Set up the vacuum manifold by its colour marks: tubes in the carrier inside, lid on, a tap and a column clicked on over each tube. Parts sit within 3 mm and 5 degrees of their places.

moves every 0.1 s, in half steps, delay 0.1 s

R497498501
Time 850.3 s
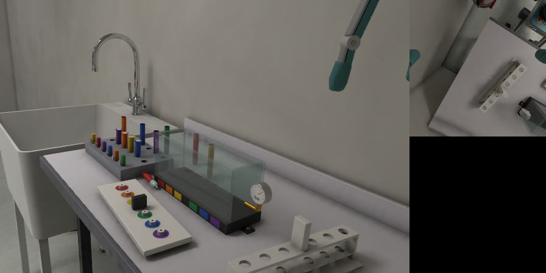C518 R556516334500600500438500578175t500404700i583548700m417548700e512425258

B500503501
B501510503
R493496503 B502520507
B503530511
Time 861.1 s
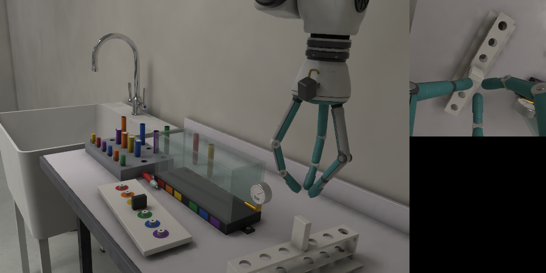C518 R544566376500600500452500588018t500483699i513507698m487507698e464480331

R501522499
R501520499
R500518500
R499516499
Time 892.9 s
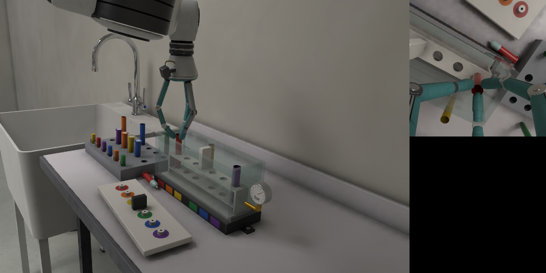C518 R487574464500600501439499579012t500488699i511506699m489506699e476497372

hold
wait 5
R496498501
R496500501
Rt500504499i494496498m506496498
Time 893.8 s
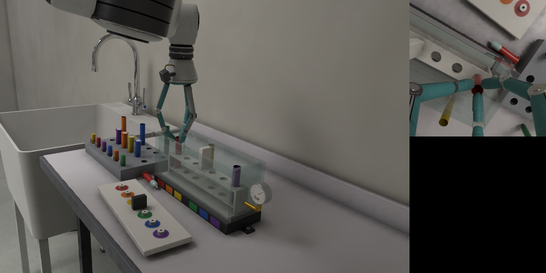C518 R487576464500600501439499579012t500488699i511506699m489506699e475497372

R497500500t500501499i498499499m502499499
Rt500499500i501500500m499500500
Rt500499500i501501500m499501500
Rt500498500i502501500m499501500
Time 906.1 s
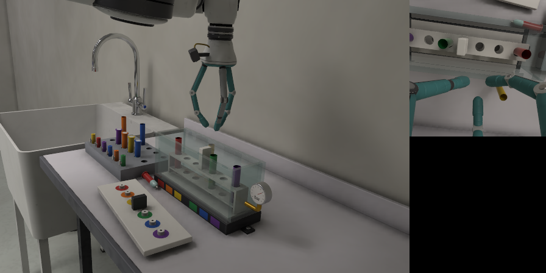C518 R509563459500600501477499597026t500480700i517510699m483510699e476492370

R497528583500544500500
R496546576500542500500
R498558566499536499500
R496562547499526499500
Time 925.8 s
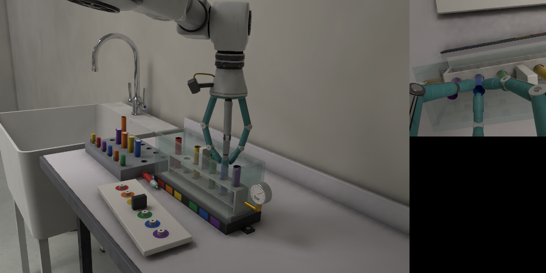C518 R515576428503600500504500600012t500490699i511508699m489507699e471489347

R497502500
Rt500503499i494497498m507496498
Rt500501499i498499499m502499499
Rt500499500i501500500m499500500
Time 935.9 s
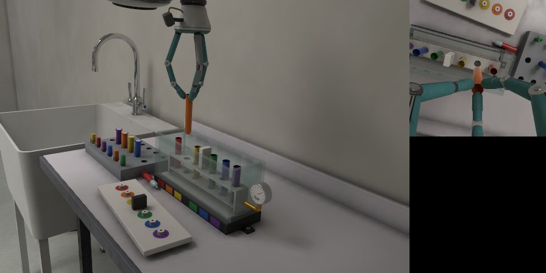C518 R493545457500600500461500592011t500487699i511506699m490505699e476487368

R496540501
R496556501
R497558500
R497558500e498510491
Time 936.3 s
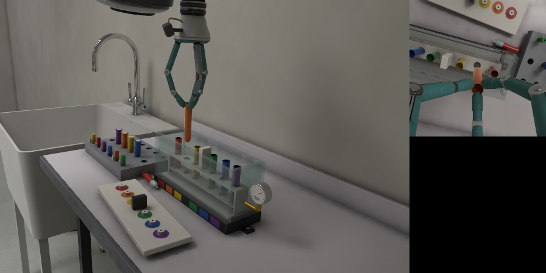C518 R493552457500600500461500592011t500487699i511506699m490505699e476489367

R497560500e497512494
R497560500
R497560500
R496560498
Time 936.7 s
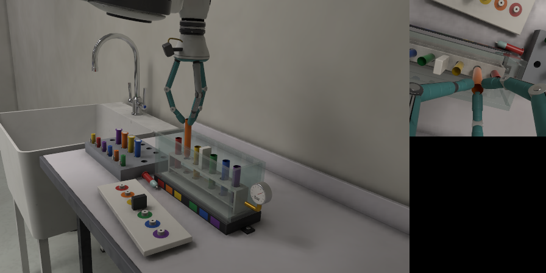C518 R493562457500600500461500592011t500487699i511506699m490505699e476491367

R496560498
R496554498
R497546500
R497528500
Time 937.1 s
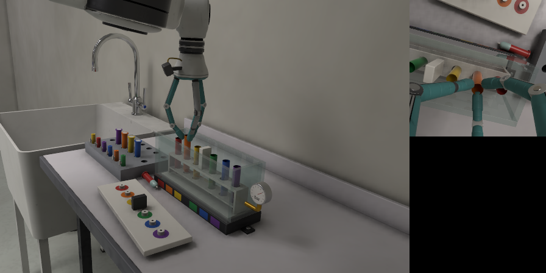C518 R493572457500600500461500592011t500487699i511506699m490505699e475495367

R497514500501500499500
hold
hold
hold
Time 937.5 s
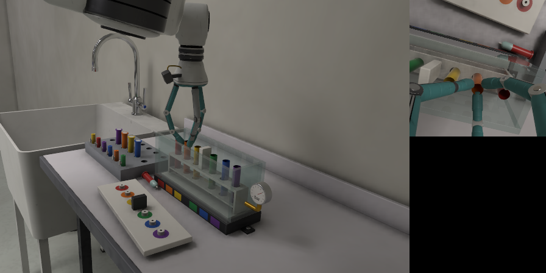C518 R493575457500600500461500592011t500487699i511506699m490505699e475496367

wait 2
R497498500
R497500500
R497502500
Rt500505498i495495498m505496498
Rt500502499i498498499m502499499
Rt500499500i500501500m499500500
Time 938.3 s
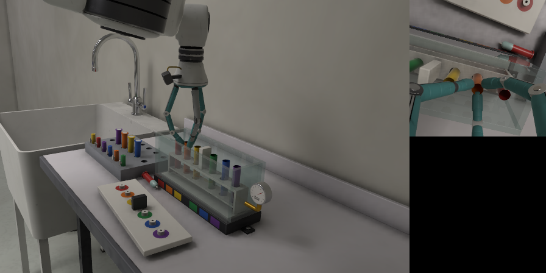C518 R493576457500600500461500592012t500487699i511506699m490505699e475496367

Rt500499500i501501500m499501500
Rt500498500i502501500m498501500
Rt500498500i502501500m498501500
Rt500497500i502501500m498501500
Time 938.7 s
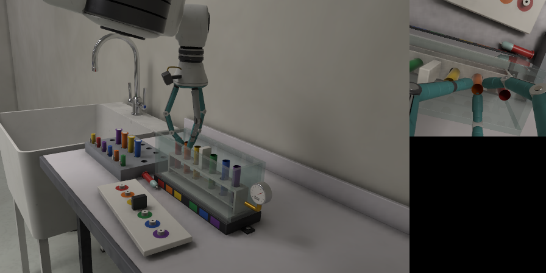C518 R493576457500600500461500592015t500485699i512507699m488507699e475496367

Rt500498500i502501500m497502500
Rm497502500
R497494500m497502500
R497486500m496502500
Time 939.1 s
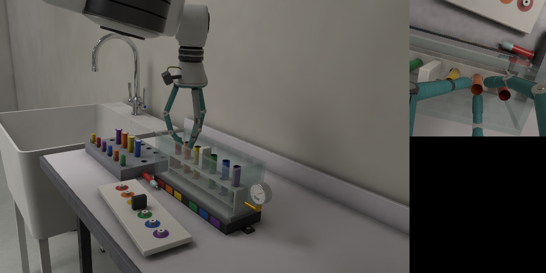C518 R493576457500600500461500592020t500483699i515508699m487508699e475496367

R497474500
R497464500500502503500
R497456500m501499500
R499456499500506500500
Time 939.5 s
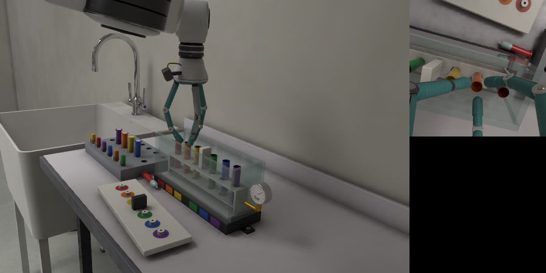C518 R493573457500600500461500592023t500483699i515508699m483510699e475495367

R499462496500514500500t500502499i497498499m503499499
R500472492499524499500t500506498i491495497m507496498
R505480490500534500500t500500501i499500500m501500500
R506486489500542500500t500502500i497498499m504498499
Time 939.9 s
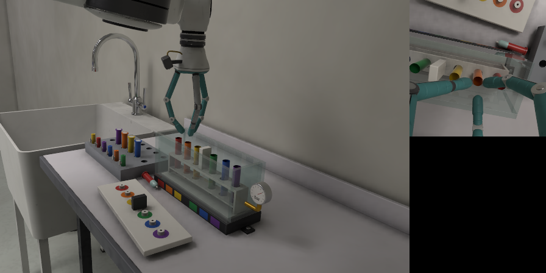C518 R494567456499600500468500595016t500485698i512506698m486508698e475493366

R509492486500546500500t500497501i505503502m497502502
R508494485500546500500
R508496485500546500500
R508498488500546500500
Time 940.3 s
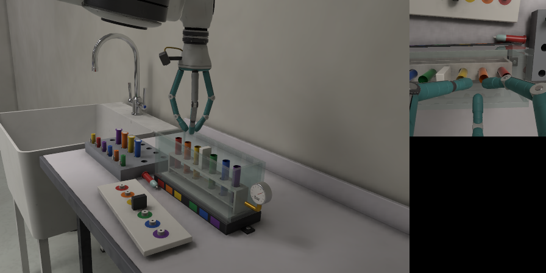C518 R495566454500600500492500600018t500484699i513507699m486508699e475493364

R508500488499546499500e499494490
R508502488499546499500
R506502486499546499500
R506504486500546500500
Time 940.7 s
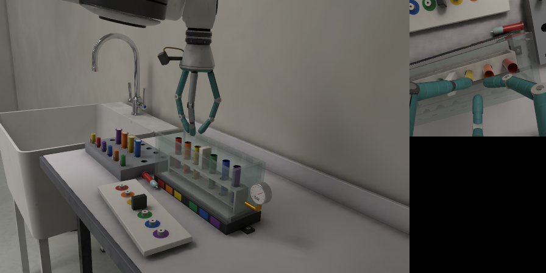C518 R497566453500600500516500599020t500484699i514508699m486508700e475492363

R508508488500544500500
R508512488500542500500
R505516490500534500500
R503516492501526499500
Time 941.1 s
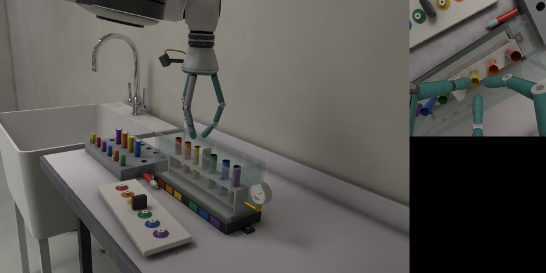C518 R499568450500600500543500590020t500483699i514508699m486508700e475493361

hold
hold
R497500500
hold
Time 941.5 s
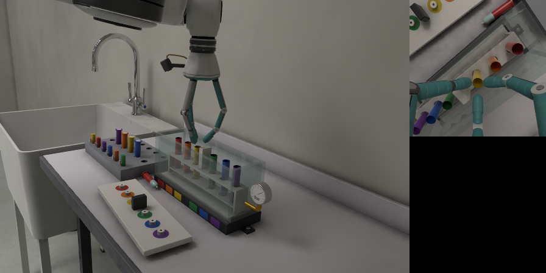C518 R500570449500600500553500585020t500483699i514508699m486508700e474493360

hold
hold
R497504500
R496510501
R496520498
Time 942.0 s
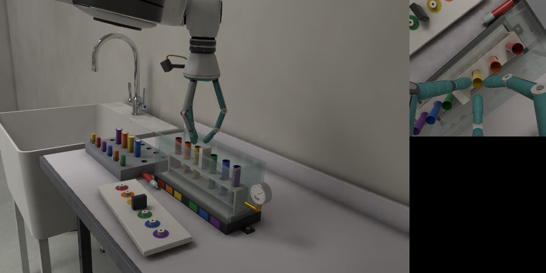C518 R500570449500600500553499585020t500483699i514508699m486508700e474493360

R496524498
R496522498
R497518500
hold
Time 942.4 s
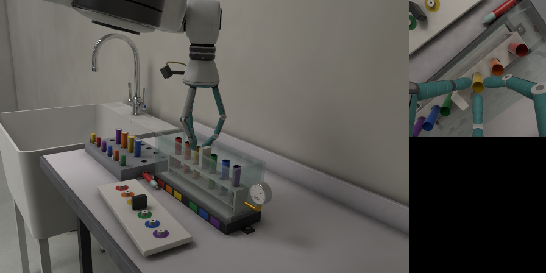C518 R500574449500600500553500585020t500483699i514508699m486508700e474495360

R497504500
hold
Rt500502500i498499500m503498500
Rt500504500i496498500m505497500
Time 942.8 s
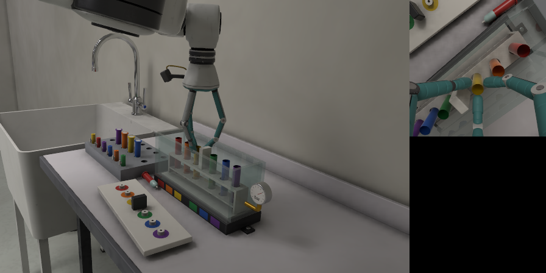C518 R500576449500600501553499585020t500484699i514508699m486508700e474495361

Ri496498500
Rt500504500i496498500m505497500
Rt500502499i496498498m504497498
Rt500506498i491495496m509495496
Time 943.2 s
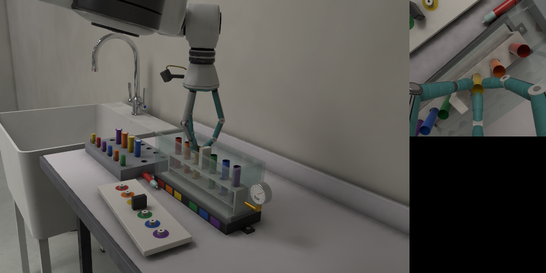C518 R500576449500600501553499585013t500487699i512507700m489506700e474495361

hold
R497492500i492496497
R497488500
R494488500499500501500
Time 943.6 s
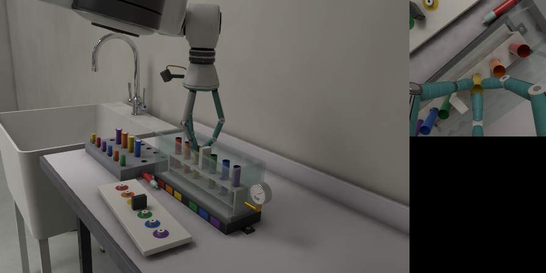C518 R500576449500600500553499585012t500487699i511506699m490506699e474495361

R493490498
hold
hold
R496496498
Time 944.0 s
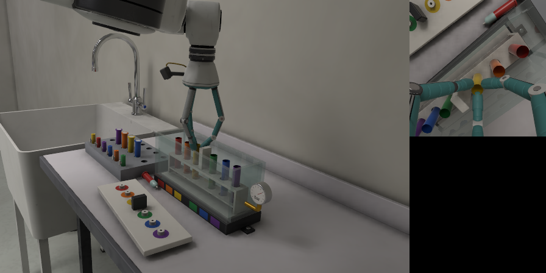C518 R499575449500600500553500585012t500487699i511506699m490506699e474495361

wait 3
R497498500497500497500
R496500501496500496500
R497502503
R496502501
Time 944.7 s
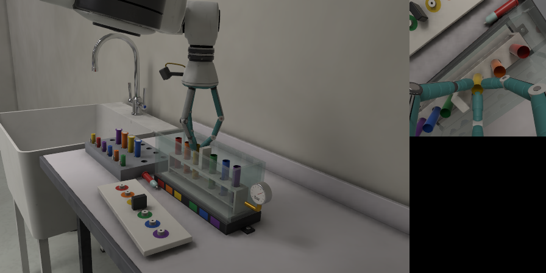C518 R499575449501600499553501585012t500487699i511506699m490506699e474495361

R497502500
hold
hold
hold
hold
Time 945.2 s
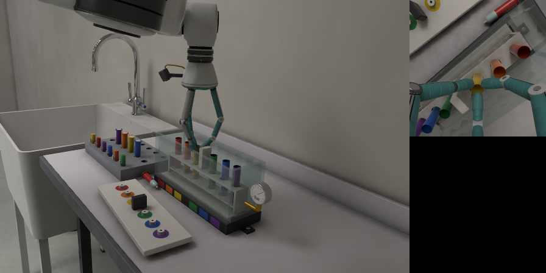C518 R499576449501600498553501585012t500487699i511506699m490506699e474495362

R497500500500502500500
hold
R497502500
R496502498
Rt500504498i495497498m506496497
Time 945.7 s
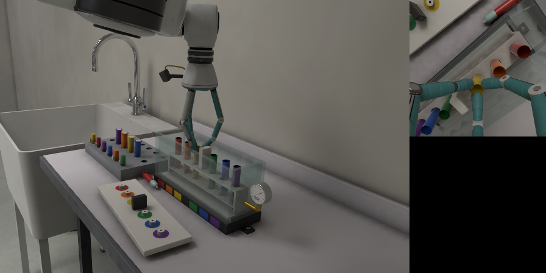C518 R500576449501600498554501584012t500487699i511506699m490506699e474496362

Rt500501499i498499499m502499499
Rt500499500i501500500m499500500
Rt500499500i501501500m499501500
Rt500498500i502501500m498501500
Rt500497500i502501500m498501500
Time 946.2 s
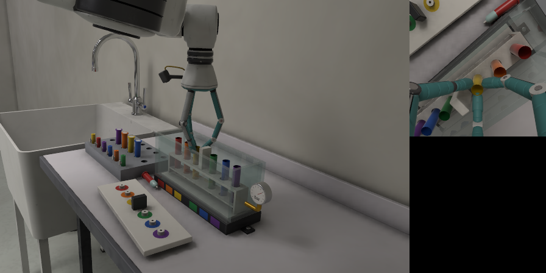C518 R499576449501600498554501584015t500486699i512507699m488507699e474496362

R497498500i502501500m498501500
Ri502501500m497502500
Ri501501500
R497492500
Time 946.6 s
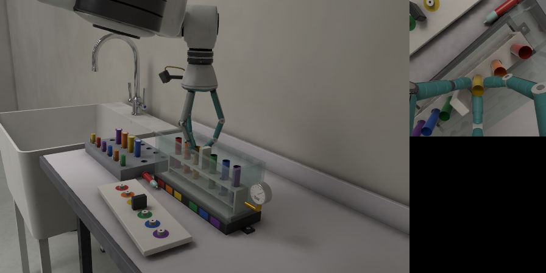C518 R499577449501600498554501584021t500483699i515508699m485508699e474496362

R497486500i501501500
R497474500
R497464500
R500454497
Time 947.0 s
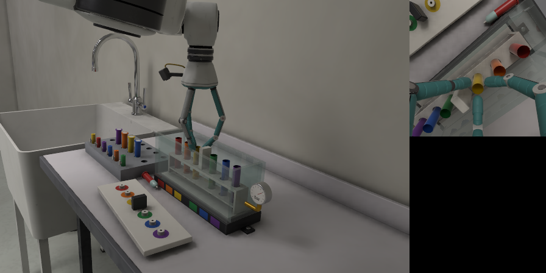C518 R499574449501600498554501584022t500483699i516509699m484509699e474495362

R503452492t500500501i499500500m501499500
R516454475500506500500t500502500i495498499m505497499
R531462456500510500500t500500501i499500500m501499500
R548472436501516501500
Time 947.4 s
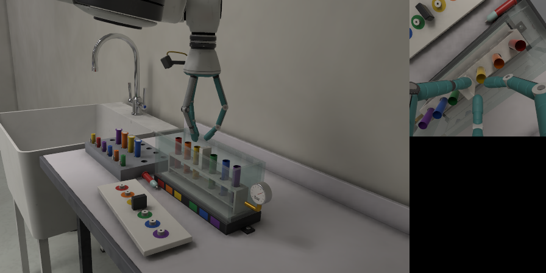C518 R501567447501600498555501583018t500484699i513508699m487507699e474493360

R560484420501518501500t500499500
R561500416501520501500
R558514421503518500500e487480453
R543524443
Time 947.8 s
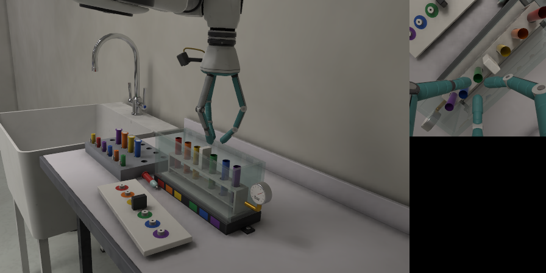C518 R510565436500600499562501578020t500483699i514509699m486508699e473490352

R526528463501508499500
R509520484
R502510493
hold
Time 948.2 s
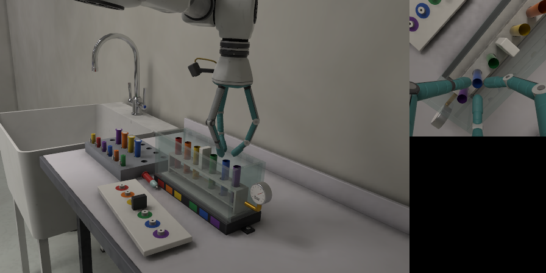C518 R516570428500600500567500574020t500483699i514509699m486508699e471488348

hold
hold
hold
R496504501
R496512501
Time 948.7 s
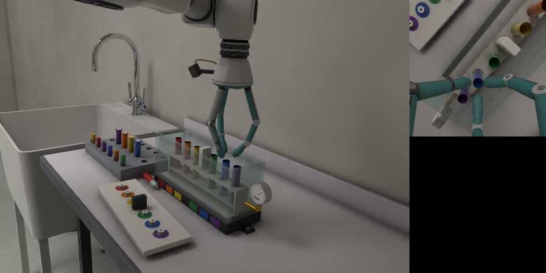C518 R516570428500600500567500574020t500483699i514509699m486508699e471488348

R497520500
R497524500
R497522500
R496518498
